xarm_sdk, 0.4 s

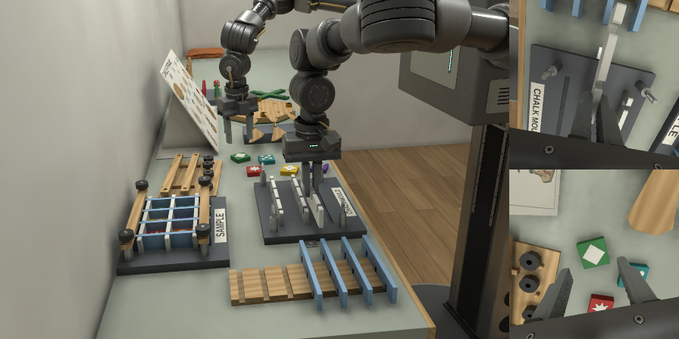R 563 -281 834, -1 0 -100, -95 -32 1, 57. L 478 182 864, 0 0 -100, 100 -8 0, 7. Base. Camera 735 1077 1304, -14 -91 -39, -98 17 -4
right.set_servo_cartesian([563.2, -280.7, 833.5, 179.6, 0.1, -71.3])
right.set_gripper_position(438)
left.set_servo_cartesian([478.5, 182.4, 863.9, -179.9, 0.0, 85.3])
left.set_gripper_position(56)
base.move(0.0, 0.0, 0.0)

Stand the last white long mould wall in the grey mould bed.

right.set_servo_cartesian([562.8, -280.9, 832.9, 179.9, 0.1, -71.2])
left.set_servo_cartesian([427.1, 89.3, 856.2, -179.9, 0.0, 84.7])
left.set_gripper_position(2)
